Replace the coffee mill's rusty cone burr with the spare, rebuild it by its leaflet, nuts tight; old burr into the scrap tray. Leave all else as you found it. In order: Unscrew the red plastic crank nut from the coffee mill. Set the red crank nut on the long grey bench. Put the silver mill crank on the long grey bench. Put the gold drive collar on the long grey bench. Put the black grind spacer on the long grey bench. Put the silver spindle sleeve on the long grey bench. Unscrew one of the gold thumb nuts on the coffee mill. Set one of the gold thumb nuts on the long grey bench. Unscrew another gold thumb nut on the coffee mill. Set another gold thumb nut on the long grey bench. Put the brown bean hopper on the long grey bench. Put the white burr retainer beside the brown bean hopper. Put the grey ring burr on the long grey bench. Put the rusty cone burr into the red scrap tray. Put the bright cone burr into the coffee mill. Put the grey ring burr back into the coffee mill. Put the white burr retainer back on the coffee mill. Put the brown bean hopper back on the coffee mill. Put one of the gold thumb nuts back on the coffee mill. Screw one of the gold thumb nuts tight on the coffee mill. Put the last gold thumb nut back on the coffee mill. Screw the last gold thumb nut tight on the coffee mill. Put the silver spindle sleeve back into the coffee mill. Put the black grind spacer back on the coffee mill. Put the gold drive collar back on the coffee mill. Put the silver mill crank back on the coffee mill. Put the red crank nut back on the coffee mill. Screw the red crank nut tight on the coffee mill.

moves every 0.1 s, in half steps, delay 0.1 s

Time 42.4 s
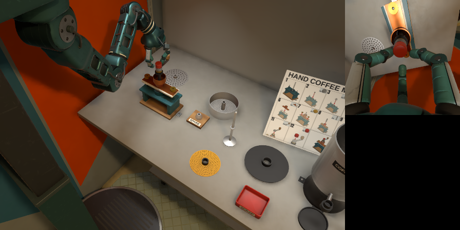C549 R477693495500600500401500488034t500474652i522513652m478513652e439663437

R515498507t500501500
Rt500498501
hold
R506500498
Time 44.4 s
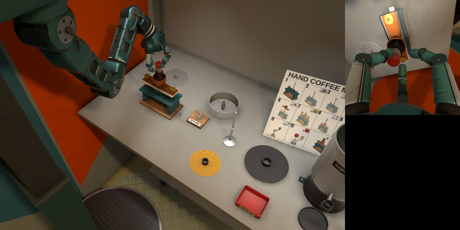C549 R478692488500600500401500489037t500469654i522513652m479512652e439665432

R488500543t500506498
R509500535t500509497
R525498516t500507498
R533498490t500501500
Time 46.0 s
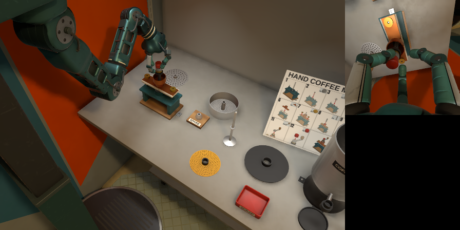C549 R477692485500600500401500488033t500474653i522513652m479512652e438667430

R496500542m498501501
R486500544
R489500538t500507498
R509500531t500508497
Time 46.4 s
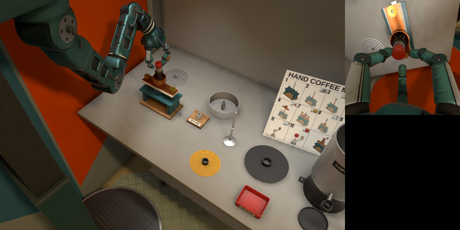C549 R476692494500600500401500488036t500472653i522513652m478513653e439664436

R526500514t500505498
R533500490t500501500
R537500480t500498501
R546500487
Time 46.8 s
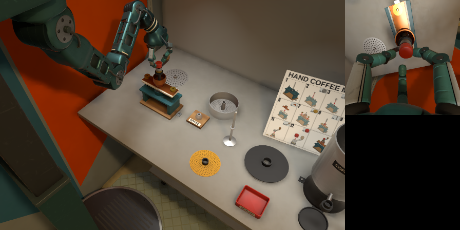C549 R482692493500600500401500488038t500476652i528516654m478513653e442663436

R540500487i493496498
R522502474i492496498
R497502469i497498499
R474498478i500500501
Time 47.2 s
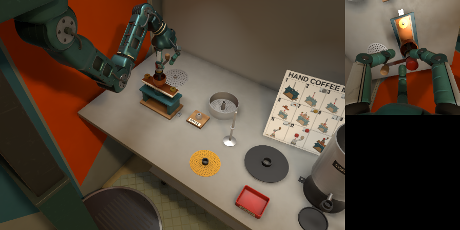C549 R487692489500600500401500488034t500474652i521512652m477513653e443664433

R464498479i501501501
R467504468
R480506482497508499500m505497499
R495504521498524501500m507496498
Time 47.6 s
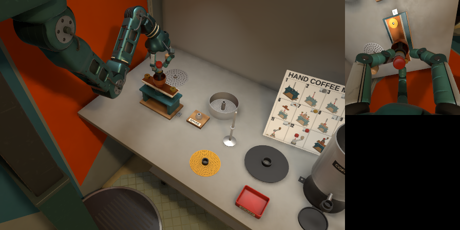C549 R480692485500600501400500490038t500474652i522513653m474515654e440666430

R503502537498526501500m506496498
R503502525m505497498
Rm501500500
Rm498501501
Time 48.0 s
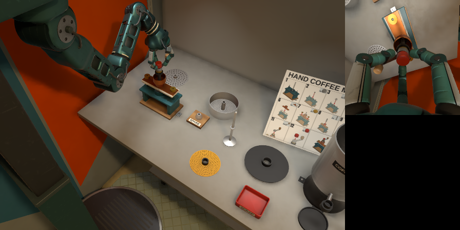C549 R481693490500600499400500502033t500474652i522513653m480512652e441663435

hold
hold
hold
R501504504
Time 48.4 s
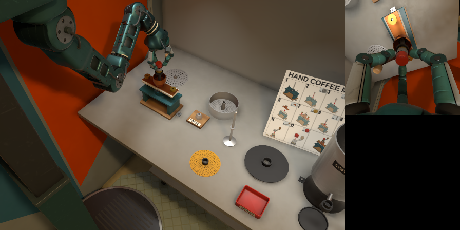C549 R481692490500600500400500502034t500474652i522513653m478513653e441663435

hold
hold
hold
Rt500503500i497498500m503498500
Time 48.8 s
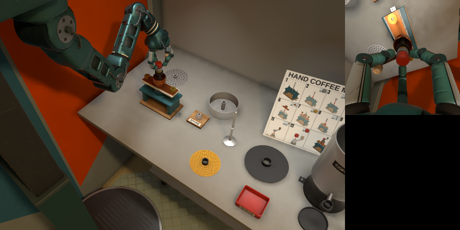C549 R481693490500600500400500502034t500474652i522513653m478513653e441663435

Rt500505500i495497500m505497500
Rt500505500i495497500
Rt500505500i495497500m505497500
Rt500505500i499499499m501500500
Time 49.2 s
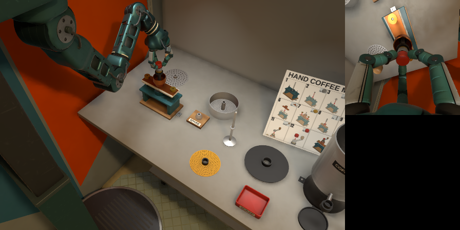C549 R481693490500600500400500502025t500480653i518510654m482510653e441663435

Rt500502499i496497498m503498498
Rt500505497i490494495m509495495
Rt500509495i485492493m514492493
R500500500500498500500i487492493m513493494
R502498499500484500500
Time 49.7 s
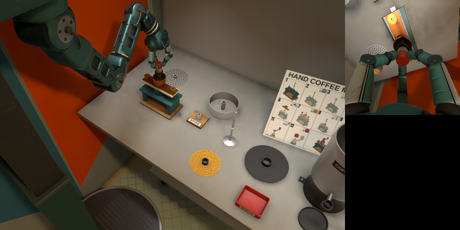C549 R481693490500600500400500501022t500481652i517510653m483510652e440664435

R502496499502470499500
R500494500502464499500
R500494500500462500500t500509496i486492493m514492493
R502492499500462500500t500510496
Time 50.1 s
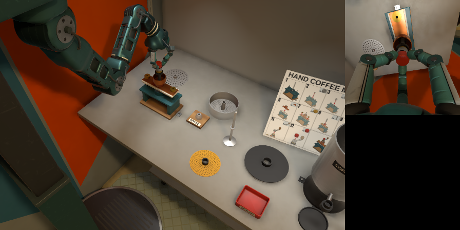C549 R481693490500600500403500476022t500481652i517510653m483510652e440665432

R501492497500464500500i485492493
R499488498500470500500t500507497i490494495m510495495
R496482500500480500500
R478474498500490500500
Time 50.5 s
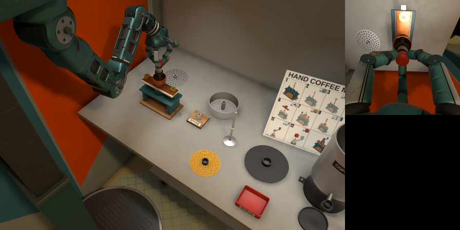C549 R481690490500600500410500455022t500481652i517510653m483510652e441666431

R452472492500496500500
R425488488500498500500
R406510484501496502500
R402530483t500509496i488493494m512493494
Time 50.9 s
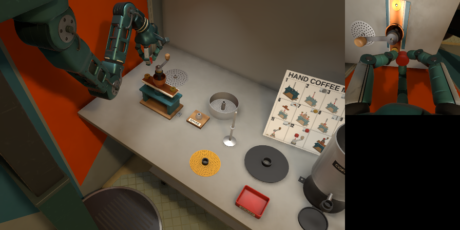C549 R466687487500600500412501453022t500481652i517510653m483510652e434668427

R404542485498496501500t500510496i486492493m513493494
R412554486498496501500t500509496i488493494m512493494
R417566489500496500500t500507497i490494495m510495495
R420572487501496502500
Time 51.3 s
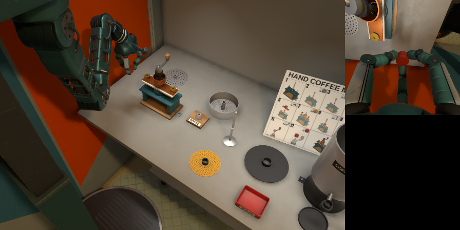C549 R446699484501600500413501450022t500481652i517510653m483510652e426672417

R423572488501496502500
R423572488501496502500t500508496i488493494m511494494
R423572488500496500500t500508497i489494495m510494495
R425572488500496500500i488493494m512493495
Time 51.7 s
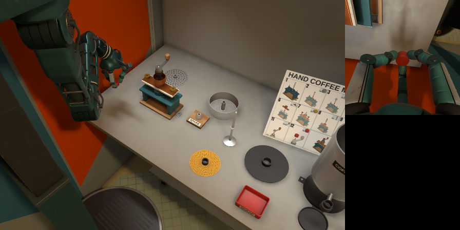C549 R429715481501600500415501447022t500481652i517510653m483510652e423674409

R425572488501496502500t500510496i486492493m513493494
R427574489501496502500m514492493
R434580489501496502500
R448586492
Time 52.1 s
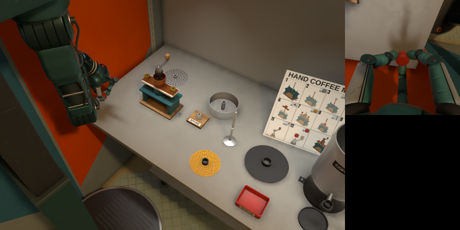C549 R413732478501600500417501445022t500481652i517510653m483510652e421674406

R464586494
R480578497
R491564499501498502500
R497548499
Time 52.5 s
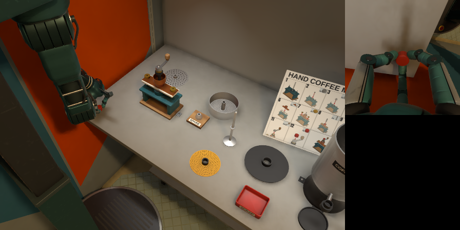C549 R408749477500600500417500444022t500481652i517510653m483510652e419673409

R499534498500500500500
R500516500
Rt500509496i488493494m511493494
R500500500t500507497i490494495m509494495
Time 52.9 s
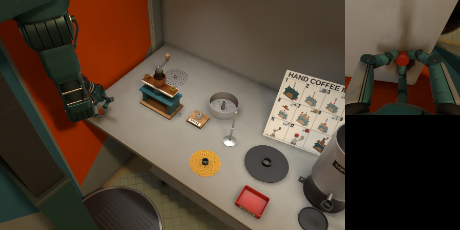C549 R408753477500600500417500444022t500481652i517510653m483510652e418673411

hold
Rt500505498i492496497m507496497
Rt500502499i497498499m503498499
Rt500499500i501500500m499500500
Rt500499500i501501500
Rt500498500i501501500m499501500
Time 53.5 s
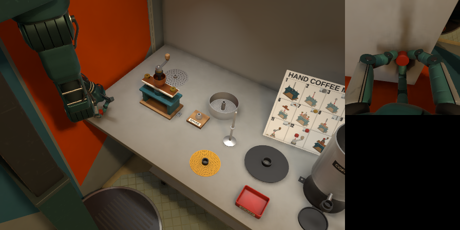C549 R408753477500600500417500444026t500478652i519511653m482511653e418673411

Rt500498500i502501500m498501500
Rt500495500i505503500m495503500
Rt500491500i508505500m492505500
hold
hold
